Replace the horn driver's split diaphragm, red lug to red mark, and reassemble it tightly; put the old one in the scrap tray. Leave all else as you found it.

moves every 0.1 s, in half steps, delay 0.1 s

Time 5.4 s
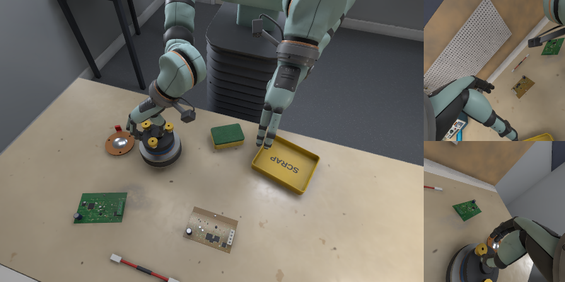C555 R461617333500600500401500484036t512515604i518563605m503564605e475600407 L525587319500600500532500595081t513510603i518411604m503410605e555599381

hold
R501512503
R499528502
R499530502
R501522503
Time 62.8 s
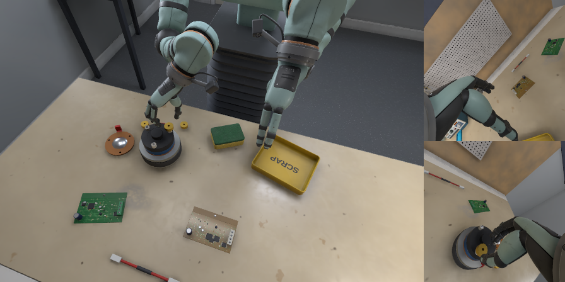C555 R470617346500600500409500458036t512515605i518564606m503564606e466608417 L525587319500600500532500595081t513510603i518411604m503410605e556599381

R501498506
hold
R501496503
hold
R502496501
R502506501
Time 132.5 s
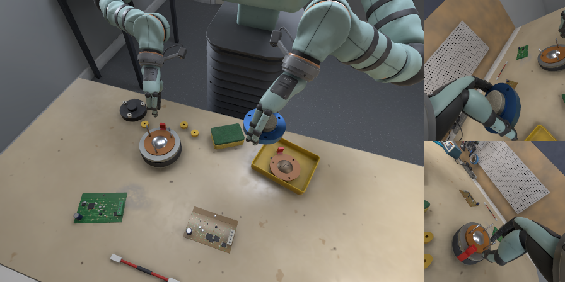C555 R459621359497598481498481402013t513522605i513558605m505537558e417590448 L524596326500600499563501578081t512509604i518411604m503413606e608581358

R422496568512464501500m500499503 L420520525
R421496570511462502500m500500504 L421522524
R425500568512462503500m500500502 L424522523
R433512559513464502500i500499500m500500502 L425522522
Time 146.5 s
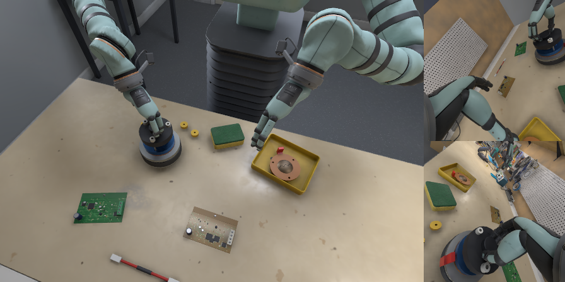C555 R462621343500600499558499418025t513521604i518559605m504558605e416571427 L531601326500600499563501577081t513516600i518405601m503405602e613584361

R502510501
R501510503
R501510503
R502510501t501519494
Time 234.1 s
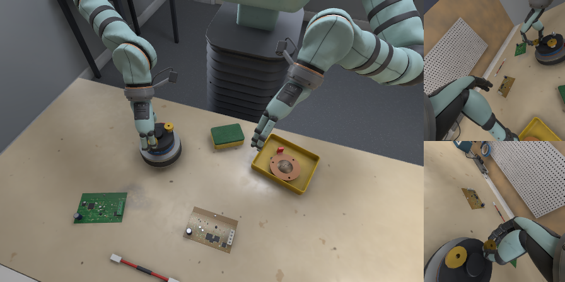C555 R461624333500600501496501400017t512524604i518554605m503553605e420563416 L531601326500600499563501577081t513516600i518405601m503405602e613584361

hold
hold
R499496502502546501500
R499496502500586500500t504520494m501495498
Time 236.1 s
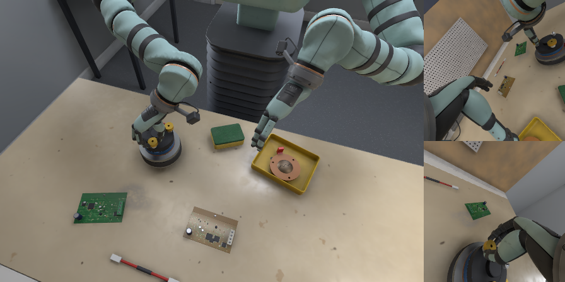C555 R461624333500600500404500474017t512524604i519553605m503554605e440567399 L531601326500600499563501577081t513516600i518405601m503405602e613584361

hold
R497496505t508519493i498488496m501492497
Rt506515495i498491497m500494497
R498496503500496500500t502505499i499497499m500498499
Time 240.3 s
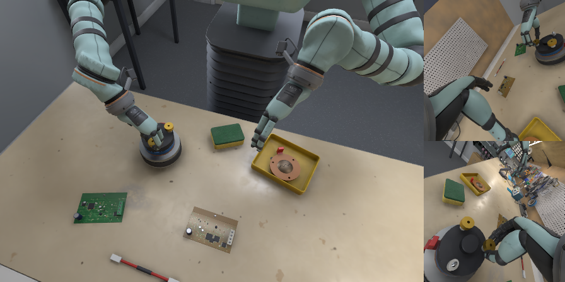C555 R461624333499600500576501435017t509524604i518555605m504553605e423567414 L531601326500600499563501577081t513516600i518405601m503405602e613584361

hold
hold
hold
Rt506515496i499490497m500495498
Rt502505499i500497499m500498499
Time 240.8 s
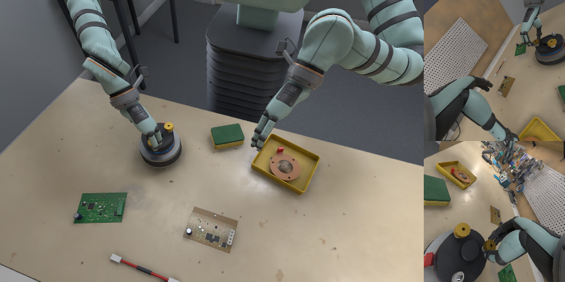C555 R461624334500600500564500423017t510524604i518554605m504554605e419563417 L531601326500600499563501577081t513516600i518405601m503405602e613584361

Rt500499500i500501500m500501500
Rt500499500
Rt500498500i500502500m500502500
Rt500498500i500502500m500503500
Rt501495500i500506500m500506500
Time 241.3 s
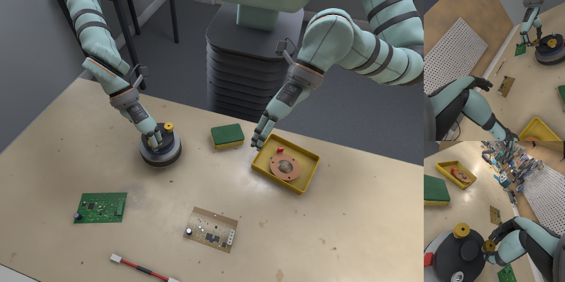C555 R461624333500600500563500423022t510521604i518557605m504556605e419563417 L530601326500600499563501577081t513516600i518405601m503405602e613584361

Rt502493500i500507500m500507500
Rt502495500
Rt502497500
hold
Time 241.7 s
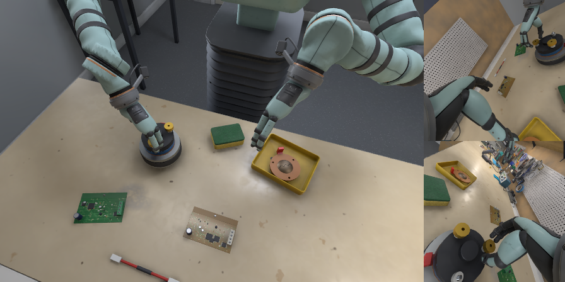C555 R461624333500600500563500423035t512515604i518564605m504563605e419563417 L531601326500600499563501577081t513516600i518405601m503405602e613584361

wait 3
R501494503
R501478503500502500500
R498462506500504500500
R488464533500510500500
R475474562500516500500
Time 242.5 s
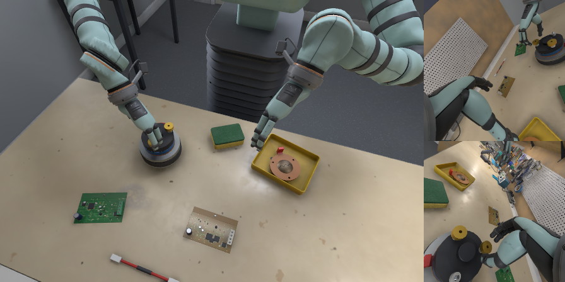C555 R461620334500600500562500422036t512515604i518564605m504563605e418560417 L530601326500600499563501577081t513516600i518405601m503405602e613584361

R463486583500520500500
R456496593501520498500
R456500596501522498500
R459508593501522498500
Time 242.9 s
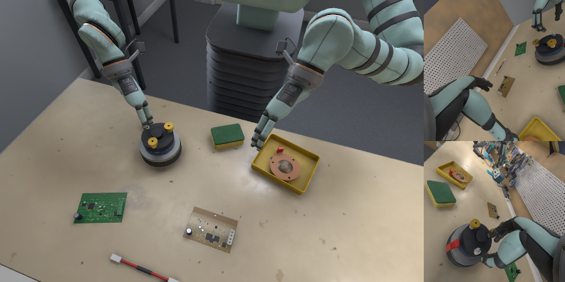C555 R453617350500600499551500414036t512515604i518564605m504563605e409554433 L530601326500600499563501577081t513516600i518405601m503405602e613584361

R468538575503524499500
R477568555502526501500
R487584530502522501500
R496584509500518500500
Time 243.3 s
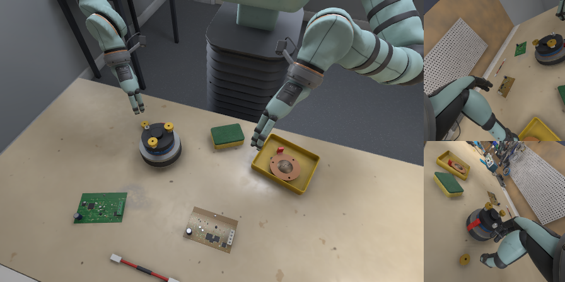C555 R446625366500600500534500406036t512515604i518564605m504563605e404554447 L530601326500600499563501577081t513516600i518405601m503405602e613584361

R502566501500514500500
R503542502500510500500
R503518502
hold
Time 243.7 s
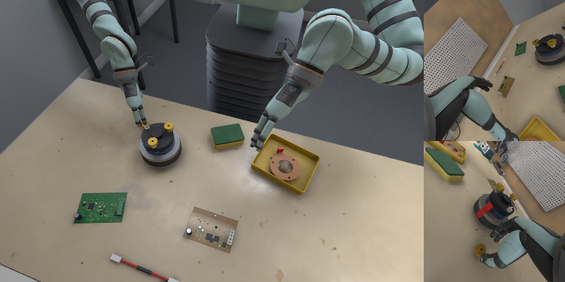C555 R445640367501600500524500403036t512515604i518564605m504563605e406565448 L530601326500600499563501577081t513516600i518405601m503405602e613584361

R502498501
hold
hold
hold
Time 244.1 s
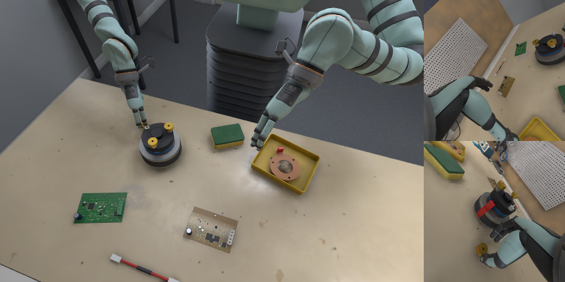C555 R445641367500600500523500403036t512515604i518564605m504563605e406565448 L530601326500600499563501577081t513516600i518405601m503405602e613584361

hold
hold
R503496502
hold
R503496502
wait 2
R502512501
R502528501
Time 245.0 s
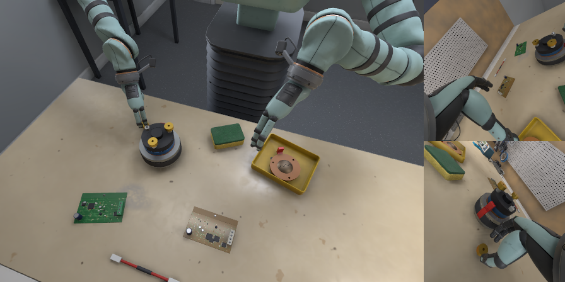C555 R445641367500600500523500403036t512515604i518564605m504563605e406565448 L530601326500600499563501577081t513516600i518405601m503405602e613584361

R502530501
R501524503
R503512502
hold
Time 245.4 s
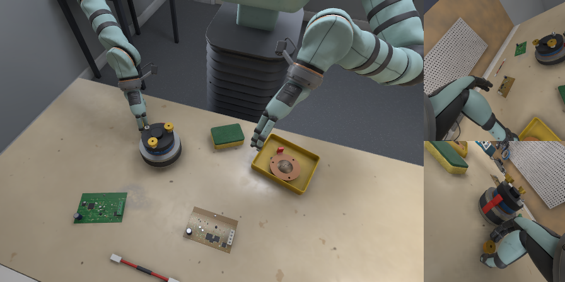C555 R446648367500600500523500403036t512515604i518564605m504563605e407570447 L530601326500600499563501577081t513516600i518405601m503405602e613584361

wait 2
Rt500506500i499494500m500494500
Rt500511500i499489500m500489500
Rt500504500i500498500m500499500
Rt501509499i500495499m500498499
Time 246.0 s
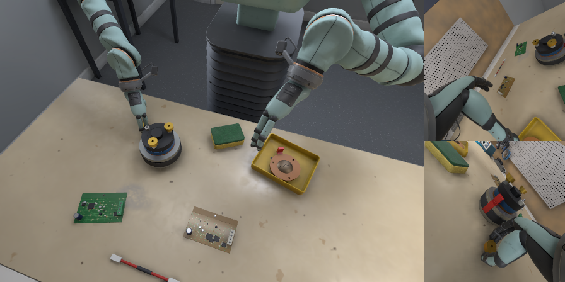C555 R446648367500600500523500403027t512519604i518559606m504559606e408570447 L530601326500600499563501577081t513516600i518405601m503405602e613584361

Rt500498500i500496500m500499500
Rt501504499i500495499m500496499
Rt501509498i500492498m500494499
Rt502516495i500491497m500494498
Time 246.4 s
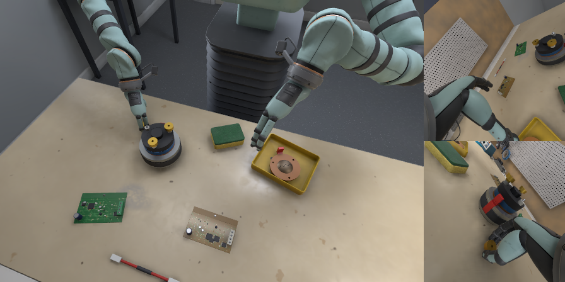C555 R446648367500600500523500403021t513522604i518555605m504556605e408570447 L530601326500600499563501577081t513516600i518405601m503405602e613584361

R501486503500498500500
R501468503500492500500t501516495m500494498
R502450501500474500500t501514496i499491498
R502432501500450500500
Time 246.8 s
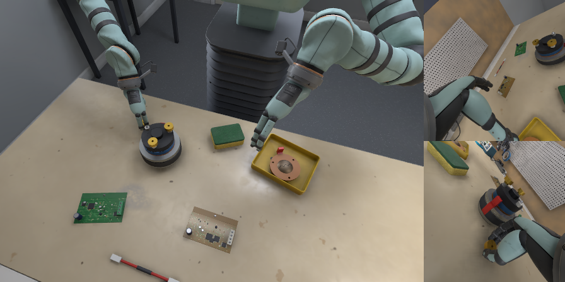C555 R445645367500600500526500403017t513524604i518554605m504555605e407568447 L530601326500600499563501577081t513516600i518405601m503405602e613584361

R500422500502438501500i499491497
R498420499499434502500
R503422495500430500500
R508428491501428498500
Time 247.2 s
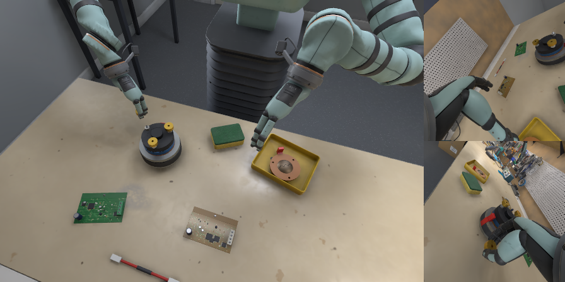C555 R445630367499600500563501422017t513524604i518554605m503555605e405552444 L530601326500600499563501577081t513516600i518405601m503405602e613584361

R515440481499430497500
R520456467499430497500
R524472454500430500500e536520411
R530484441500430500500e554520392
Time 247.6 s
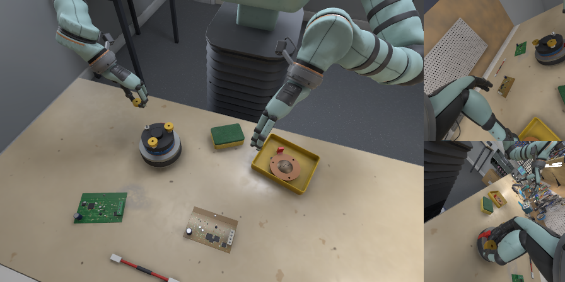C555 R447618363500600500594500465017t513524604i518553605m503555605e408553436 L530601326500600499563501577081t513516600i518405601m503405602e613584361

R532496439500432500500e567522391
R530506445499436502500e577532393
R520512463499450502500e569536423
R510518485501472503500e544532460
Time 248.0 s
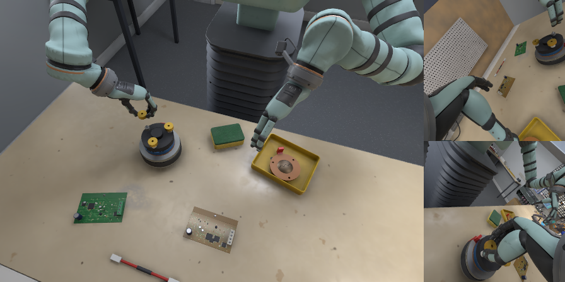C555 R454618350501600500599499516017t513524604i518553605m503555605e421558413 L530602326500600499563501577081t513516600i518405601m503405602e613584361

R502518501501488503500e521524483
R499508504e509512494
Re505502496
hold
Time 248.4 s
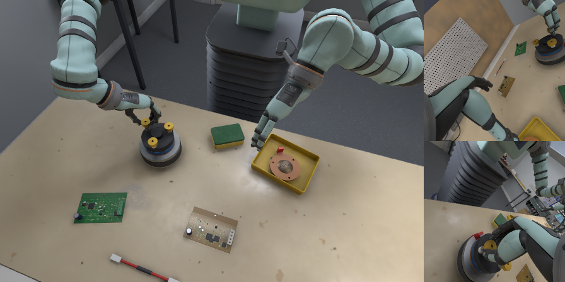C555 R455621348500600500595500530017t513524604i518553605m503555605e426563409 L531601326500600499563501577081t513516600i518405601m503405602e613584361

hold
hold
R499498504
R498500506
R499500504t500515495
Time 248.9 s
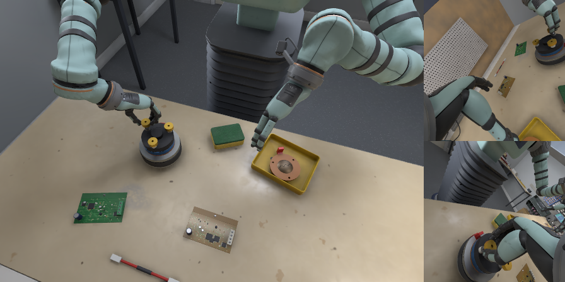C555 R455621348500600500595500530017t513524604i518553605m503555605e426563409 L531601326500600499563501577081t513516600i518405601m503405602e613584361

R501500503
R501502503
R501504503
R502504501
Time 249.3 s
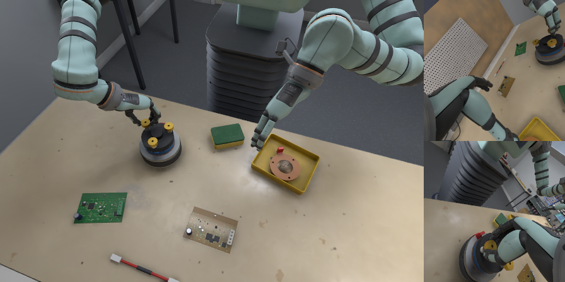C555 R454622348500600500596500530017t512524604i518553605m503555605e426564409 L531601326500600499563501577081t513516600i518405601m503405602e613584361

R502502501
hold
hold
R503498502498524499500t501517495i499490497m500493498
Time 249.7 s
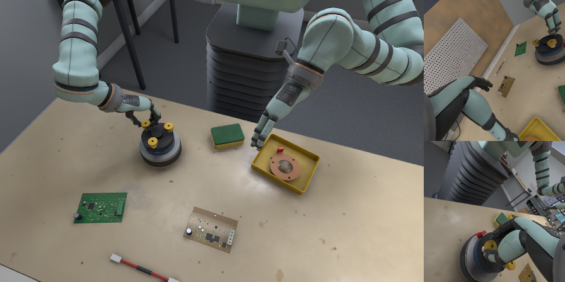C555 R454623348500600500596500530017t512524604i518554605m503555605e427564409 L530601326500600499563501577081t513516600i518405601m503405602e613584361

R503498502500550500500t502519493i499488496
R502498501499572502500t502520493
R502498501499588502500
R502498501498596499500e456480557
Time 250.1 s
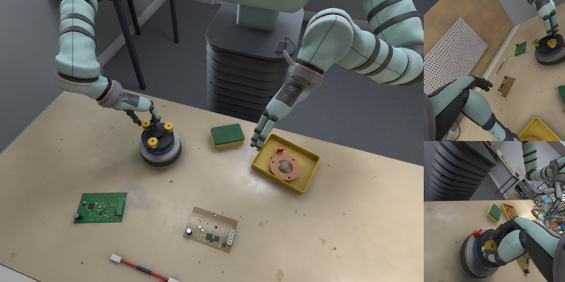C555 R454623348499600500600501496017t512524604i518553605m503554605e420564416 L530601326500600499563501577081t513516600i518405601m503405602e613584361

R500498500498596499500
R500498500500594500500
R498498499500592500500
R500498500498588499500e492472509
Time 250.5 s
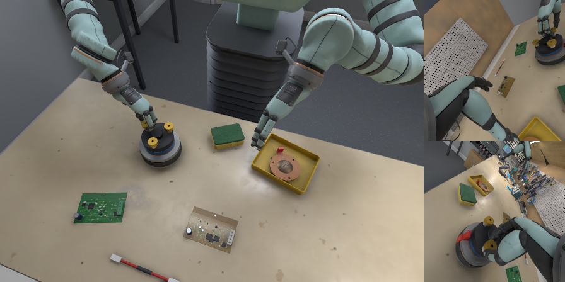C555 R455623348499600501573501431017t512525604i518554605m503555605e412557427 L531601326500600499563501577081t513516600i518405601m503405602e613584361

R502498501498584499500e496512509
R500498500500588500500
R498498499499594502500m501492497
R498496499499598502500
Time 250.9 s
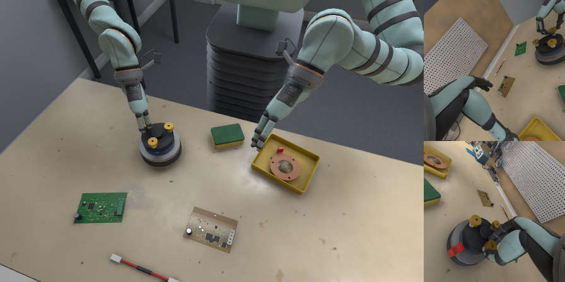C555 R455623348500600501515501401017t512525604i518554605m503555605e411557429 L530601326500600499563501577081t513516600i518405601m503405602e613584361

R497496501499598502500
R497498501499598502500
R499498502499598502500
R499496502500598500500e552506434
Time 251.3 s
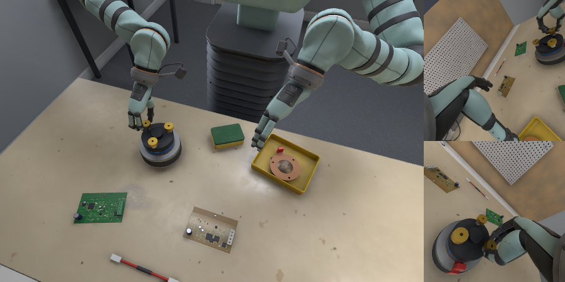C555 R455623347500600500445500416017t513524604i518554605m503554605e417563420 L531601326500600499563501577081t513516600i518405601m503405602e613584361

R499496502500596500500
R499496502501570503500
R501496503501532503500
hold
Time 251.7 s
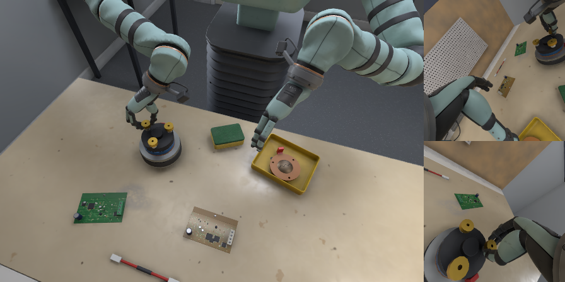C555 R455623347500600500406500467017t513524604i518554605m503554605e427563408 L531601326500600499563501577081t513516600i518405601m503405602e613584361

R499496504
Rt502518494m501493497
Rt501509498i500494499m500497499
Rt499500500i500501500m499500500
Rt500499500m500501500
Rt500499500i500502500m500502500
Rt500498500i500502500m500502500
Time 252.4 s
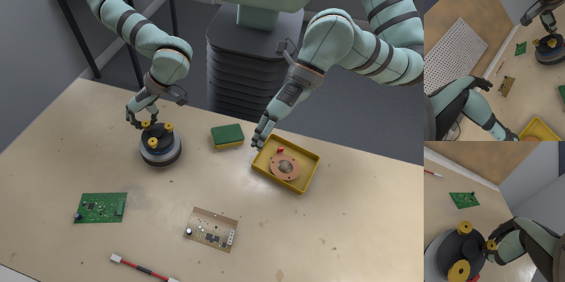C555 R455623347500600500404500471020t512523604i518556605m503556606e428563407 L531601326500600499563501577081t513516600i518405601m503405602e613584361

Rt500497500i500503500m500503500
Rt500496500i500504500m500503500
Rt500497500i500502500m500503500
Ri500502500
hold
R501496503500486500500
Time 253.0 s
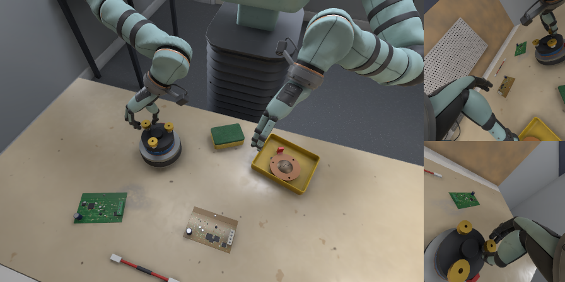C555 R455623347500600500404500471028t512519604i518560605m503560606e428563407 L531601326500600499563501577081t513516600i518405601m503405602e613584361

R501496503500462500500
R499498502500444500500
R499498502498432499500
R501498503498426499500
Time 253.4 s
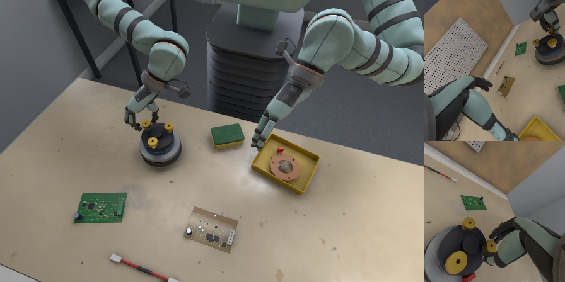C555 R455623347500600501415500448029t512519604i518560605m503561606e424564412 L531601326500600499563501577081t513516600i518405601m503405602e613584361

R501496503500426500500
R501496503500444500500
R501496503498474499500
hold
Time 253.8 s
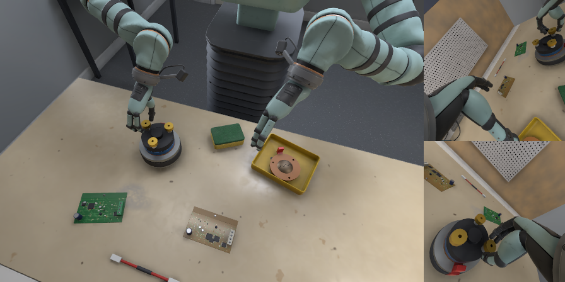C555 R455623347499600500451500413029t512519604i518560605m503561606e416564422 L530601326500600499563501577081t513516600i518405601m503405602e613584361

hold
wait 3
R501498503
hold
R501498503
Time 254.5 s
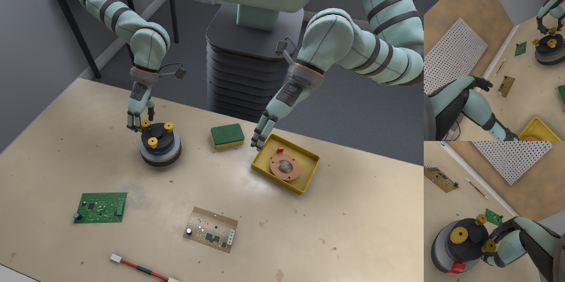C555 R455623347500600500453500412029t512519604i518560605m503561606e416564423 L530601326500600499563501577081t513516600i518405601m503405602e613584361

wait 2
R501496488
R500496476
R498496474
R499496477500500500500e511496483
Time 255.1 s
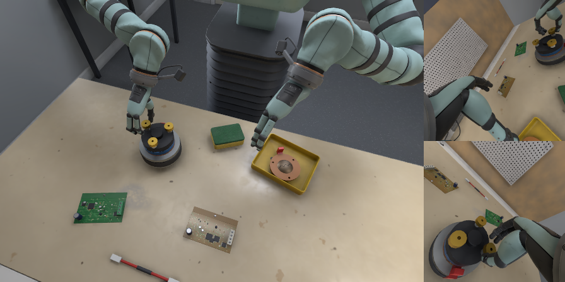C555 R455624345500600500453500412033t512515604i518560605m503561606e417564421 L531601326500600499563501577081t513516600i518405601m503405602e613584361

R493498478t502508500e509494487
R486498481t501511500
R482498488t498513499
R477498494t495514499
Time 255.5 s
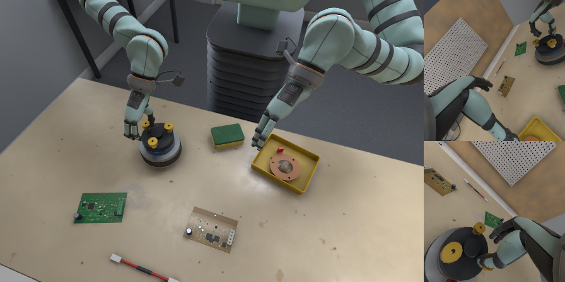C555 R454623341500600500453500412037t517511605i518560605m503561606e418564419 L531601326499600499563501577081t513516600i518405601m503405602e613584361

R477498501t493511498
R480496511t491507499
R488496518t493502499
R493498522t495498500
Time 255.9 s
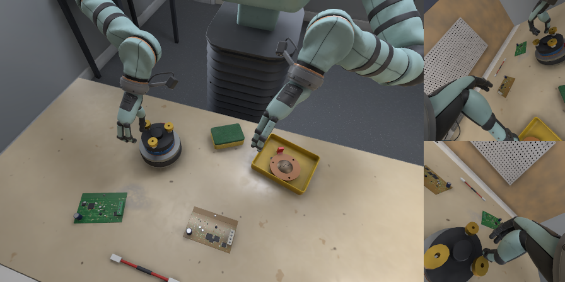C555 R450623340500600500453500412023t514525604i518560605m503561606e417563420 L530601326500600499563501577081t513516600i518405601m503405602e613584361

R501498520t499494501
R508496520t501493501
R512496518t503491501
R519498515t504490501
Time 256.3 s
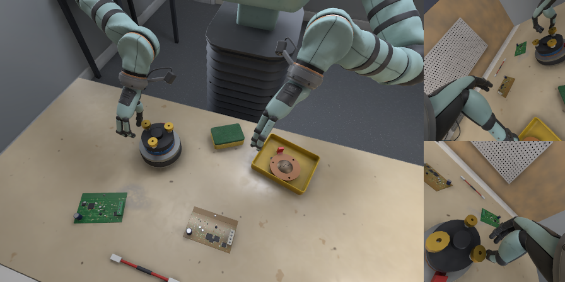C555 R449623344500600500453500412022t509525603i518560605m503561606e415563423 L530601326500600499563501577081t513516600i518405601m503405602e613584361

R523498509t505490501
R523496501t506493501
R520496492t507496501
R516496487t506500501
